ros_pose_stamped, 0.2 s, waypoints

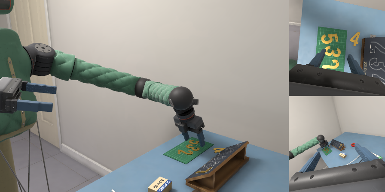R 647 -175 1155, 69 70 -19, 70 -71 -7, 110. L 838 347 865, 16 35 -92, 95 -32 5, 70. Camera 1176 -594 1349, -50 82 -29, 86 52 -1
right_pose: {position: {x: 0.6468, y: -0.1753, z: 1.1547}, orientation: {x: -0.721, y: -0.271, z: -0.580, w: 0.265}}
right_gripper: {position: 0.1100}
left_pose: {position: {x: 0.8378, y: 0.3467, z: 0.8650}, orientation: {x: -0.793, y: -0.576, z: -0.172, w: 0.096}}
left_gripper: {position: 0.0703}

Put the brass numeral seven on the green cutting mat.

right_pose: {position: {x: 0.6473, y: -0.1761, z: 1.1544}, orientation: {x: -0.721, y: -0.271, z: -0.580, w: 0.265}}
left_pose: {position: {x: 0.8555, y: 0.3068, z: 0.8790}, orientation: {x: -0.776, y: -0.594, z: -0.205, w: 0.053}}
